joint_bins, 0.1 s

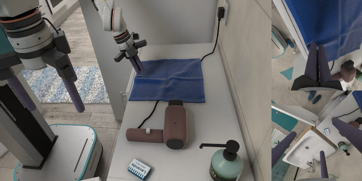R joints 152 51 38 98 -22 -107 64, 566 -348 285, 0 0 -100, 0 100 0, 116. L joints 128 14 38 100 -60 -49 -8, 653 67 51, 31 0 -95, 95 -1 31, 9. Torso joints 706. Camera 818 -636 563, -21 73 -65, 98 16 -13

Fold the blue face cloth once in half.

128 128 128 128 128 128 128 255 132 120 122 135 111 141 144 82 128
